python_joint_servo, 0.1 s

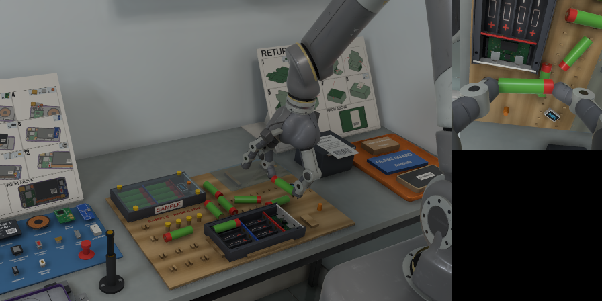R joints 14 24 7 118 -14 40 -26, 540 -63 116, 6 1 -100, 98 18 6, 59, tips 0 -43 176, 30 96 175, 0 40 178, -30 103 172. Torso joints 755. Camera -261 594 720, 75 -47 -47, -49 -87 7
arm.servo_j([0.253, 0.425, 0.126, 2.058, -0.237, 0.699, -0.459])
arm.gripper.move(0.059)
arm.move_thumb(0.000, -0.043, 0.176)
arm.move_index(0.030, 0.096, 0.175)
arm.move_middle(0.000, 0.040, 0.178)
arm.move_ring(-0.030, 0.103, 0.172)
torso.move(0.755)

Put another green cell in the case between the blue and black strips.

arm.servo_j([0.092, 0.408, 0.027, 2.084, -0.207, 0.680, -0.058])
arm.gripper.move(0.045)
arm.move_thumb(0.000, -0.030, 0.174)
arm.move_index(0.030, 0.095, 0.176)
arm.move_middle(0.000, 0.021, 0.174)
arm.move_ring(-0.030, 0.098, 0.175)
